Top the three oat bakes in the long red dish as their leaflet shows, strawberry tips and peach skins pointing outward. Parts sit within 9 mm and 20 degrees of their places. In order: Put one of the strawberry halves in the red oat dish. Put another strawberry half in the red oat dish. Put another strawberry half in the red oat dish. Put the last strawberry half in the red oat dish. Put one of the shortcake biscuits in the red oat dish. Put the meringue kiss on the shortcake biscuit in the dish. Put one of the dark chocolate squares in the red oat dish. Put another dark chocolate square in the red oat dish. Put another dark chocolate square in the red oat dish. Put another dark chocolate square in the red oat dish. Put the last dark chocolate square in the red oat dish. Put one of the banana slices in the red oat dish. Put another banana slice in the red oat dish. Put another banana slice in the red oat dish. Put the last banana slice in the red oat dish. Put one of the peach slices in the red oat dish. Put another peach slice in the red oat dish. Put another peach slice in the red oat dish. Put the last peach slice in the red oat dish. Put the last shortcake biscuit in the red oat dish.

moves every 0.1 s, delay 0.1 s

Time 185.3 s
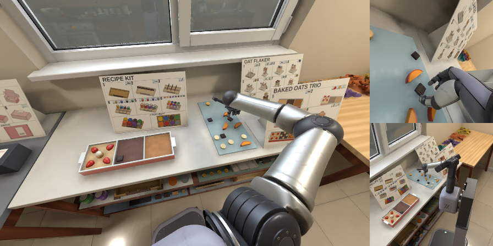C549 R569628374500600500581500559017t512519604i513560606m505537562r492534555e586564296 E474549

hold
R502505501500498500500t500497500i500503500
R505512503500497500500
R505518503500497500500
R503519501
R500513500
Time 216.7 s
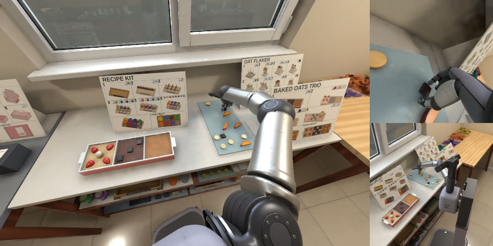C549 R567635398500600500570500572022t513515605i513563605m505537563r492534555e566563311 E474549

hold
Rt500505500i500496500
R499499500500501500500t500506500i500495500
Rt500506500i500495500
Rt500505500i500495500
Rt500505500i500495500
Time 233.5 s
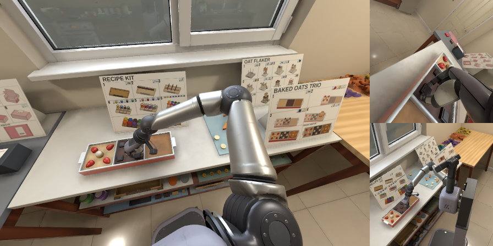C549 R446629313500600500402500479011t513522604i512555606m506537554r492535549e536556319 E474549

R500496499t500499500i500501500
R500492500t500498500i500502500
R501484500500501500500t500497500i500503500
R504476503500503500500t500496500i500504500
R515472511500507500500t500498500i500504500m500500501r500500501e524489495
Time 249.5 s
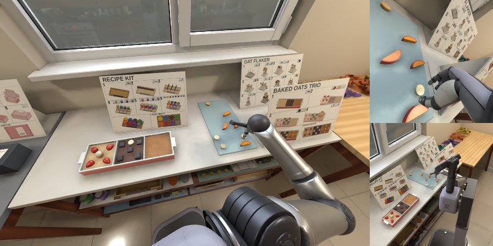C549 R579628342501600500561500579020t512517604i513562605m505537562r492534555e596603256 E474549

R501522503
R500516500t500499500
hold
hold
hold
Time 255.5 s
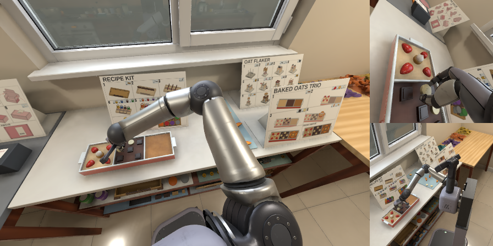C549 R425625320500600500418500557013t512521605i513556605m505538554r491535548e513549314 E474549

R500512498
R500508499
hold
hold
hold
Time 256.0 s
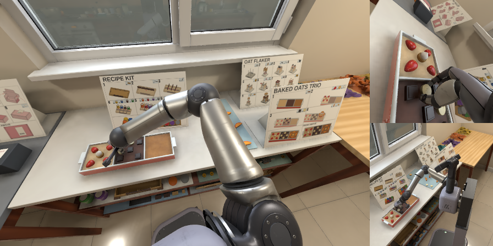C549 R425629320500600501417500556013t512521605i513556605m505538554r491535548e512551314 E474549

Rt501506499i500494499
Rt500502500i500498500
R500498499t500499500i500501500
Rt500498500i501502500
Rt500497500i500503500
Rt500497500i500503500
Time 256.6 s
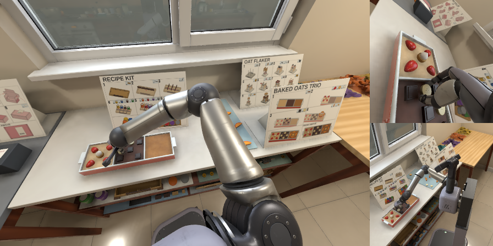C549 R425628320500600501417500556016t512519605i513558606m505538554r491535548e512551314 E474549

Rt500498500m500500501r500500501
Rm500499504r500499504
Rt500501500m500499506r500499505
R500497500m500499506r500499505
R500493500
R501484500r501500502
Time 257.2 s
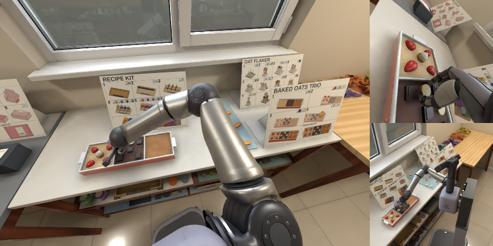C549 R425628320500600501417500556018t512518605i513561606m505536560r491534553e512551314 E474549

R505475501499499499500m500500501
R520471506500496499500e528486502
R537472511500493500500r500500501e546487505
R553480515500491500500e561493507
R561488517499491500500
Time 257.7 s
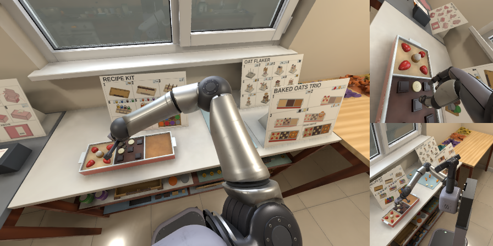C549 R431619322501600501415500553018t512518605i513561606m505536562r492534555e521546314 E474549

R564495516499491499500
R565498514500493500500
R566499513500494500500
R567500511e569515485
R567500510e567521480
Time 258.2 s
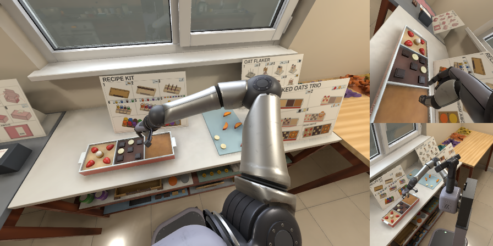C549 R459616329500600500409500542018t512518605i513561606m505536562r492534556e551546313 E474549

R567500508e566525474
R567500506500502499500e564529467
R567499504500504499500e561535461
R567500502500506499500e557544455
R567500501499507499500
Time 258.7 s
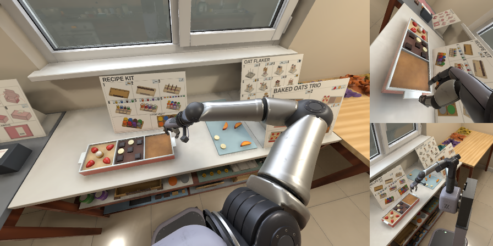C549 R489616332499600501410499543018t512518605i513561606m505536562r492534556e580558300 E474549

R567500499499509499500
R567500497499511499500e531565443
R567500496500513498500e521563441
R568502494500515498500
R568506493499517498500
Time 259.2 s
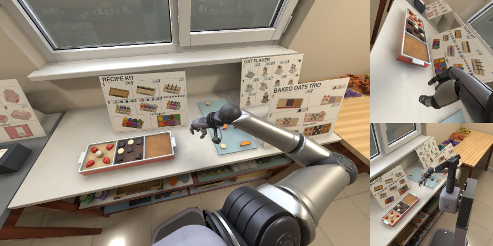C549 R518615331499600500416499555018t512518605i513561606m505536562r492534556e597584276 E474549

R566512491499518499500
R559519491499518499500
R550523492499516499500
R535525494499512498500
R521523497500508498500
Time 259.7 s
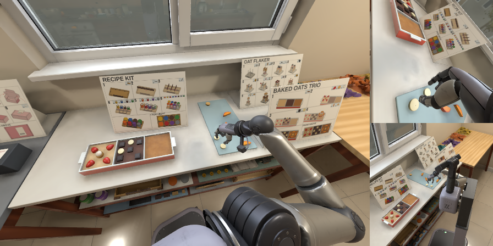C549 R545621328499600500433499574018t512518605i513561606m505536562r492534556e597602251 E474549

R509516499e496506488
hold
hold
hold
hold
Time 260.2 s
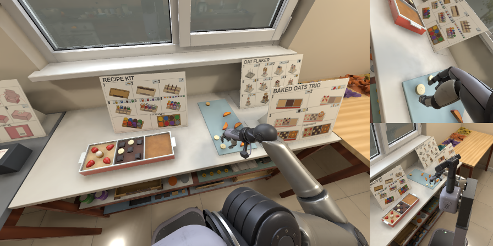C549 R550628327501600500438500578018t512518605i513561606m505536562r492534556e595605245 E474549

hold
hold
R498499500
hold
hold
R498500500
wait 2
R497506504t500497500i500502500
R495513506500499501500t500496500i500504500
R495520506
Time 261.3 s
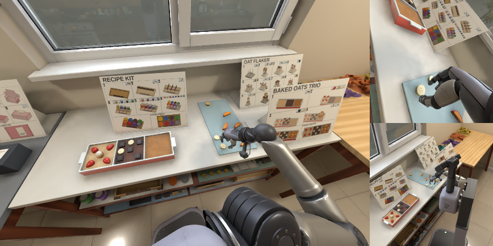C549 R550628327501600500438500578018t512518605i513561606m505536562r492534556e595604245 E474549

R496522503m500500501
R498516501
hold
hold
hold
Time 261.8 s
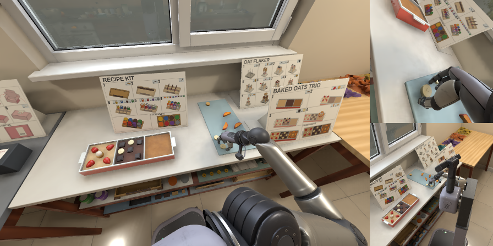C549 R549636328500600500437500578023t512515605i513565606m505536563r492534556e595605245 E474549

Rt500506500i500495500
R500499499499501499500i500494500
Rt500506500i500493500
Rt500506500i500493500
R499500500500500500500t500506500i500493500
Rt500502499i500496499
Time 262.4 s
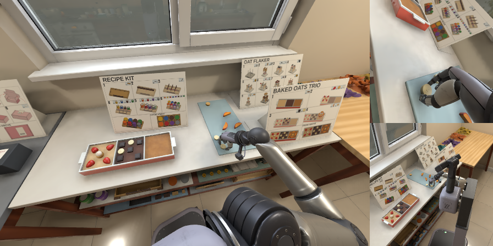C549 R549636328500600499438501578014t512521605i513559606m505536563r492534556e595604245 E474549

Rt501506498i501493498m500500499r500500499
R499498500t501508497i501491497m500500497r500500497
R498488500t501509498i501491498e500502502
R495476500501499500500m500500497e501500507
R483465502501498500500m500500497r500500498e503495519
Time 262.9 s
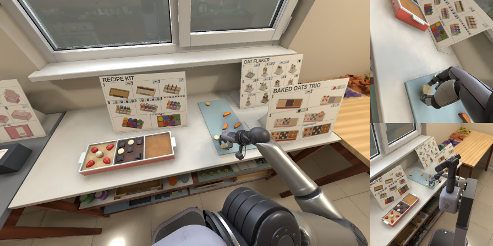C549 R549634328500600500438500578012t513522604i513556605m505536560r492534553e595604245 E474549

R469461503500497500500r500500498
R453464504500496500500
R442471504500496500500m500500497r500500498
R435480502500495500500
R432486501500495501500
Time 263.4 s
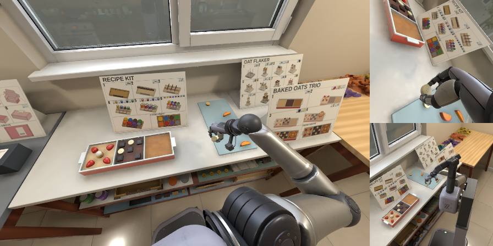C549 R532619330500600500434500575012t513522604i513557606m505536556r492534550e598598260 E474549

R431492499500495501500m500501499r500501498
R431497497500495501500
R431499494500495500500
R431500492500495500500
R431500490500495501500
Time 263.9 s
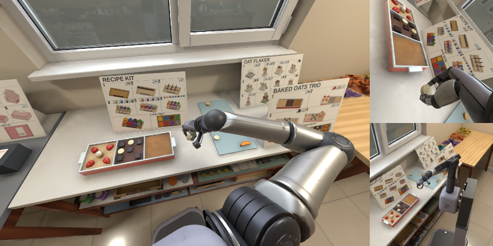C549 R502616329501600500428501570013t513522604i513557606m506537555r492535548e592571288 E474549

R431500489500495501500
R431500486500495501500
R431500484500495501500
R432500482500495501500e431481525
R433500480500495501500e432489520
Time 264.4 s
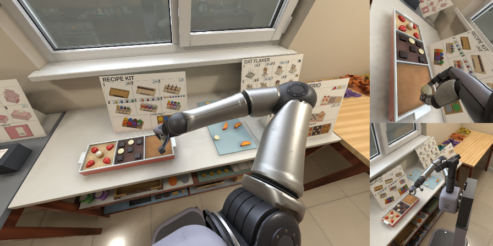C549 R476616325501600500424501565013t513522604i513557606m506537555r492535548e564547307 E474549

R433500478500495501500
R435502477500495501500
R440507477500495501500
R448512479500496501500
R463517484501497501500
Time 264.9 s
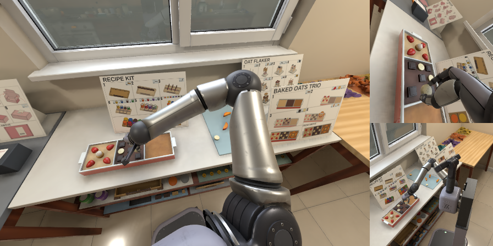C549 R445618316501600500419501559013t513522604i513557606m506537555r492535548e534543314 E474549

R477518489501498501500
R490513495e489512503
R496506498
R499501499500500501500
hold
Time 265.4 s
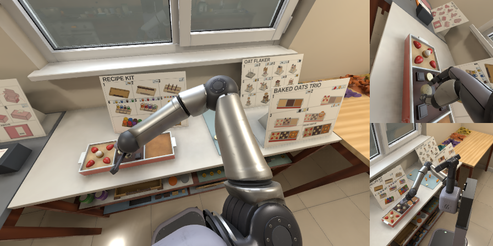C549 R437623312500600500418500557013t513522604i513557606m506537555r492535548e523547315 E474549

hold
hold
hold
hold
R501500499
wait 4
R499504499
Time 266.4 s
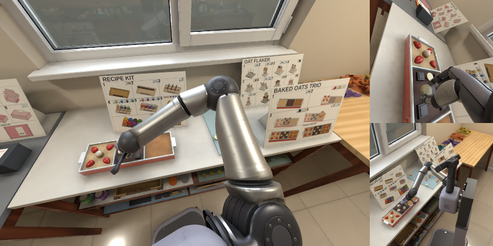C549 R437624312500600500418500557013t513522604i513557606m506537555r492535548e523547315 E474549

R499509499t499508498r500501500
R499513499
R500513500500500499500
R500508500
hold
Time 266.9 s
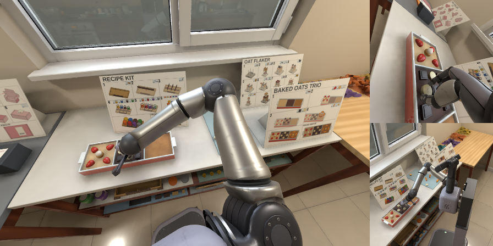C549 R437627312500600500418500557013t511522604i513557606m506537555r492536548e522549316 E474549

Rt502508499
hold
hold
Rt500504499i500496499
Rt499500500i500501500
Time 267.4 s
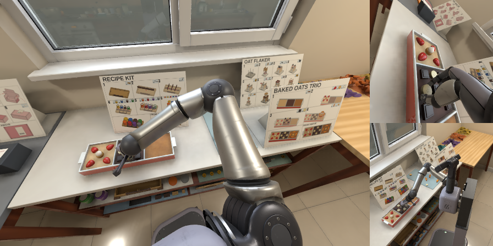C549 R437628312501600500418500557013t512522605i513557606m506537555r492536548e521549316 E474549

Rt499498500i500502500
Rt499497500i500503500
Rt500497500i500503500
hold
Rm500499503r500499503
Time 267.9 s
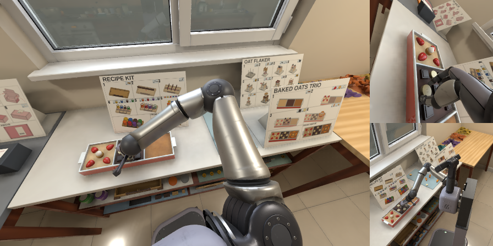C549 R437628312501600500418500557017t511519605i512560606m506537555r492536548e521549316 E474549

Rt501500500m500500505r500499504
R500498499i500499500m500500505r500499505
R500495499m500500505r500499504
R500489499t501500500m500500502r500499503
R501480500500501501500m500500502
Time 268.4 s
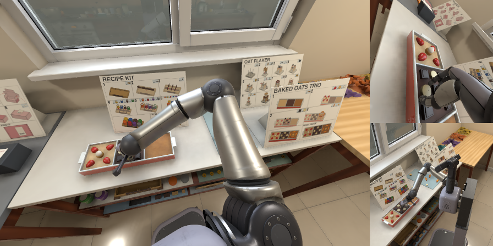C549 R437628312501600500418500557018t512518605i512561606m506537560r492535553e522549316 E474549

R510473505500505501500
R524471514500511500500r500500501
R539476522500517500500
R550485526500520500500e546493498
R556493527500522500500e550499498
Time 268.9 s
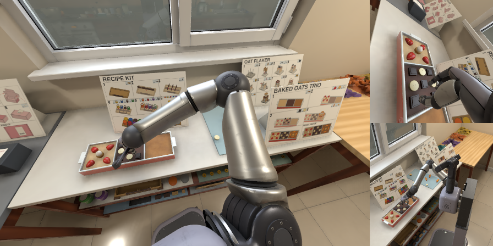C549 R444618316500600500425500566018t512518605i512560606m506537562r492534555e530543314 E474549

R559498527500522499500e550503496
R560500526500522499500e550504493
R560500524500522499500e550507491
R561500522500523500500
R561500520500523500500
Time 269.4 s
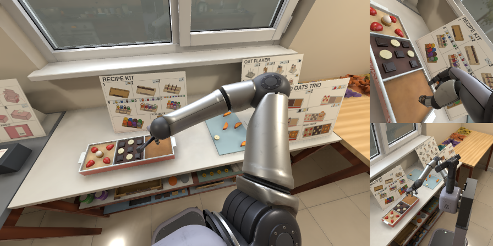C549 R470616328499600500450500587018t512518605i512560606m506537562r492534556e552544311 E474549

R562500518500522499500
R562499516500522499500
R563499515500522499500
R564499513500523499500
R564500511500523499500
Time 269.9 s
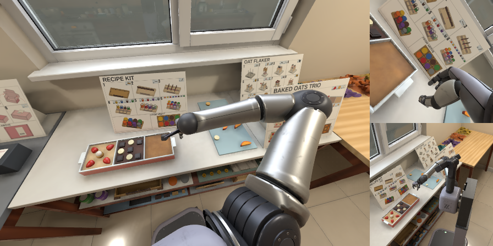C549 R498616336499600500482500598018t512518605i512560606m506537562r492534556e575551302 E474549

R564501510500523499500
R564505508500522499500
R563510505500522499500
R559516503500521499500
R551522502500519499500e515549464
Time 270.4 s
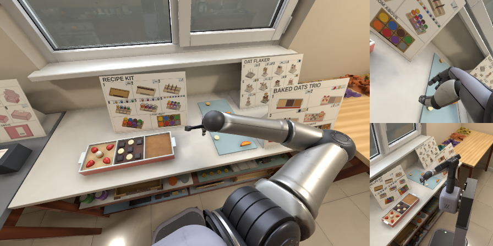C549 R526618340499600500516500599018t512518605i512560606m506537562r492534556e593573287 E474549

R539525501500515499500
R525524501500511498500
R513518500500507499500
R505510500
hold
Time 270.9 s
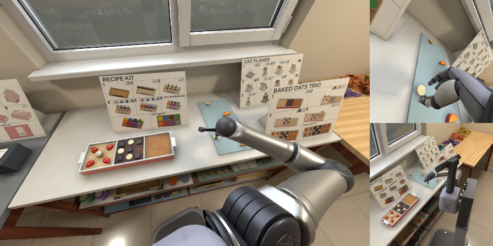C549 R542627340499600500537500593018t512518605i512560606m506537562r492534556e597587276 E474549

hold
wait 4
R498499501
hold
hold
hold
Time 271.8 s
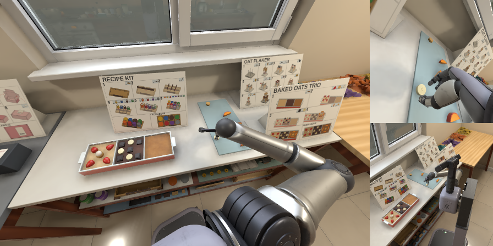C549 R542628340499600500538500592018t512518605i512560606m506537562r492534556e597586276 E474549

hold
R501506503500501499500t500496500i500504500
R503512506
R503518505
R501519503
R500514500
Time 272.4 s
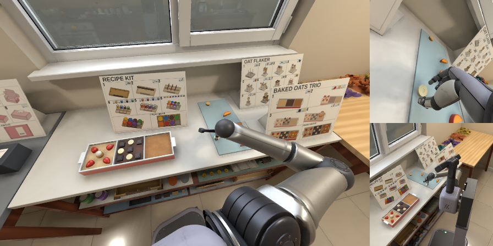C549 R543632342500600500539500592023t512515605i512564606m506537562r492534556e597585276 E474549

hold
hold
hold
R499500500t500507500i500493500
hold
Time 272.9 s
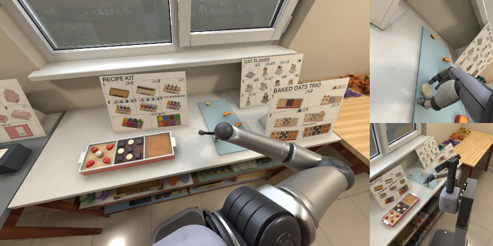C549 R543635342500600500539500592024t512514605i512564606m506537562r492534556e597585277 E474549

Rt500507500
R499500500t500506499i500492499
Rt500505500i500492500
Rt500502499i500495499
Rt501507498i502492498m500500499r500500498
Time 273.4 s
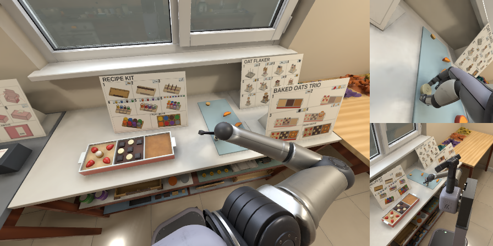C549 R543635342500600500539500592013t512521605i512558606m506537562r492534556e597585277 E474549

R499498500t501508498i502492497m500500497
R498489500500499500500t501510498i501491498r500500497
R496477499501497500500m500500497
R486466497501492500500t501509498m500500497r500500498
R473461494500487500500r500500498
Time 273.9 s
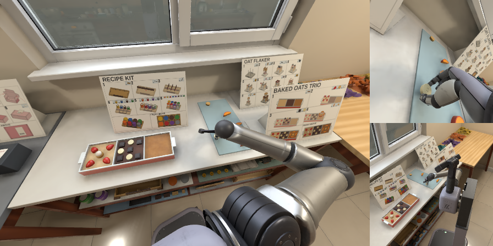C549 R542631342500600500537500593012t513522605i512557606m506537559r492534553e597585276 E474549

R459464492500482500500
R450471490500479500500m500500497r500500498
R444479489500478500500
R442486488500478500500
R441492487500478500500r500501498
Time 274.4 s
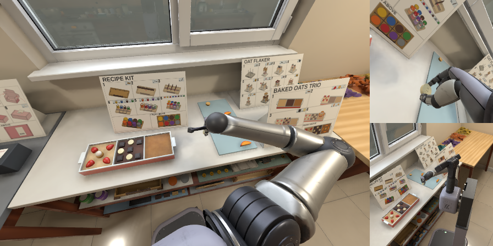C549 R523618338500600501509499600012t513522604i512557606m506537555r492534550e593574286 E474549

R440496487500477500500
R440498488500477500500
R440499488499477500500
R440500488499478501500
R440500488500478501500
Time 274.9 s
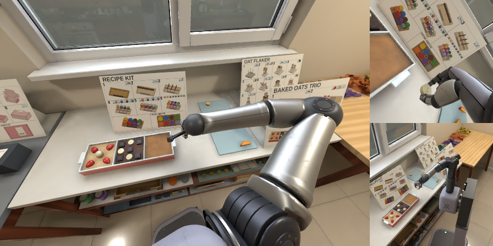C549 R498616333501600500475500597012t513522604i512557606m506537554r492535548e578552300 E474549

R440500488500478501500
R440499487500477501500
R441499488500477501500
R441499488500477501500e455495514
R441501488500478501500e454499513
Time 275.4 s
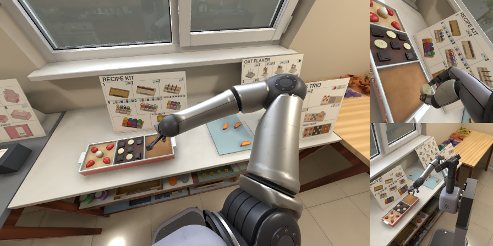C549 R472616329501600500444500583012t513522604i512557606m506537554r492535548e557543309 E474549

R441503488500478501500e454502511
R445508489500480501500e456505509
R453512491500482501500
R466516494500486501500
R479517497500490501500
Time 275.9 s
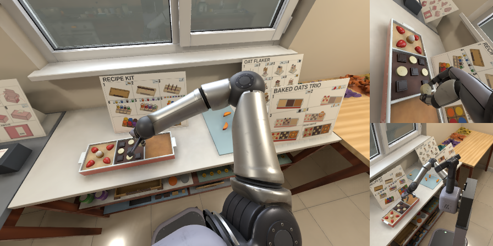C549 R449620324501600500422501562012t513522604i512557606m506537554r492535548e537544314 E474549

R490512498500494501500
R496506499
hold
hold
hold
R500504500
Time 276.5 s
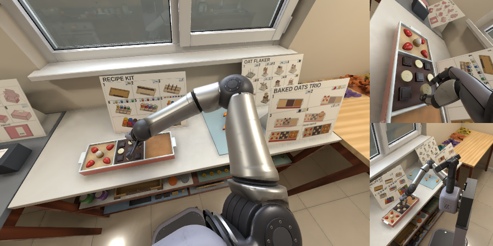C549 R445624324500600500417500556012t513522604i512557606m506537554r492535548e532547316 E474549

R501510500
R501513500
R500513499
hold
R500504499
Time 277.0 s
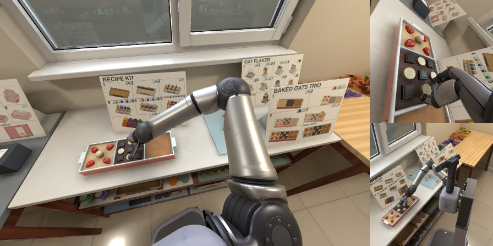C549 R445628324500600500417500556012t513522604i512557606m506537554r492535548e531549316 E474549

hold
hold
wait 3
Rt500504499i501495499
R499498500t499500500i500499500
R499496499t500499500i500502500
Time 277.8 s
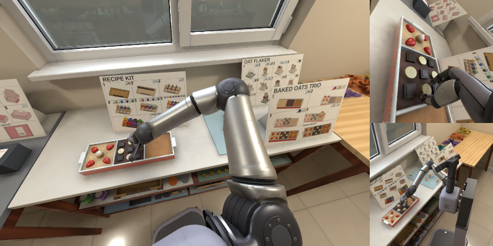C549 R445629324500600500418500557013t512521605i512557606m506537554r492535548e531549317 E474549

R500492499t500498500i500503500
R501484500t500497500i500504500
R505475503
R518471511t500499500m500500502r500499502
R534472519500498499500m500500505r500499504e542490493
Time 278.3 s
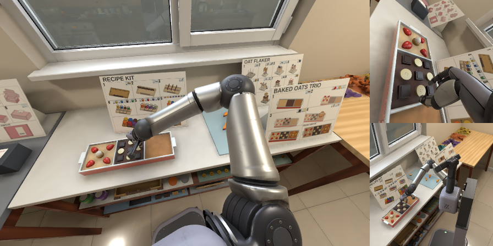C549 R446624324500600500418500557018t512518605i512561606m506537554r492535548e533546315 E474549

R549480525500497499500i500499500m500499506r500499505
R556488528500496500500i500499499m500500505r500500505
R560495527500497500500m499500503
R561498526e560516484
R563499523m500500502e559521480
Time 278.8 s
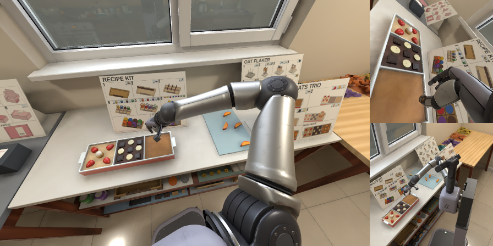C549 R469616336500600500415500553018t512518605i512561605m505536561r492534555e555545311 E474549

R564500521500501499500m500500501r500500501e556526477
R565499517500502499500
R565499514500504499500
R566499511500506499500
R567500508500507499500
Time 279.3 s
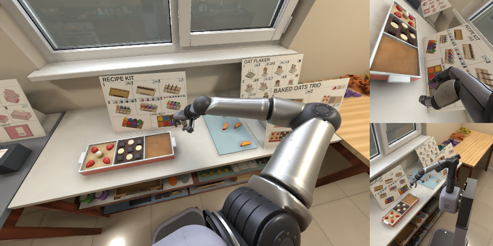C549 R497616344500600500417500556018t512518605i512561605m505536562r492534556e580556300 E474549

R567500504500509499500
R567500501500510499500
R567499498500512499500
R567499495500514499500e513558452
R568500492500516499500
